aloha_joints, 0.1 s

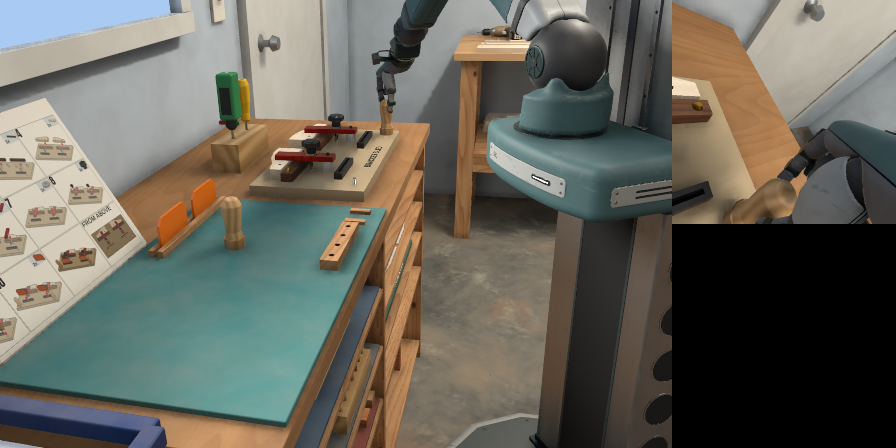R joints 89 53 75 13 0, 94 -725 902, 0 -4 -100, 1 -100 4, 22, tips 16 23 124, 16 75 125, 7 45 69. Torso joints 635. Base. Camera 671 858 1284, -24 -89 -39, -96 27 -3
[1.556, 0.922, 1.302, 0.229, 0.006, 0.23, 0.016, 0.023, 0.124, 0.016, 0.075, 0.125, 0.007, 0.045, 0.069, 0.635, 0.000, 0.000, 0.000]

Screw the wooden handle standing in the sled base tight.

[1.557, 0.922, 1.301, 0.230, 0.006, 0.14, -0.003, 0.030, 0.124, 0.033, 0.068, 0.125, 0.007, 0.045, 0.069, 0.635, 0.000, 0.000, 0.000]
